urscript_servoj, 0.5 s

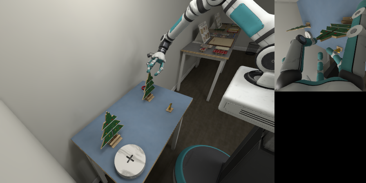R joints 14 48 88 46 70 104, 622 33 246, -7 71 -70, -83 -42 -35, 40, tips 0 -28 147, 111 -36 131, 16 23 147, -16 23 147, -111 -36 131. Torso joints 798. Camera 150 705 702, 55 -58 -61, -75 -66 -5
servoj([0.2495, 0.8451, 1.5430, 0.8045, 1.2205, 1.8098])
rq_move(190)
set_thumb([0.000, -0.028, 0.147])
set_index([0.111, -0.036, 0.131])
set_middle([0.016, 0.023, 0.147])
set_ring([-0.016, 0.023, 0.147])
set_little([-0.111, -0.036, 0.131])
set_torso([0.798])

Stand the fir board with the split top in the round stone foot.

servoj([0.3321, 0.9630, 1.3603, 0.7639, 1.3300, 2.1740])
rq_move(191)
set_index([0.113, -0.036, 0.129])
set_middle([0.017, 0.022, 0.147])
set_ring([-0.017, 0.022, 0.147])
set_little([-0.113, -0.036, 0.129])
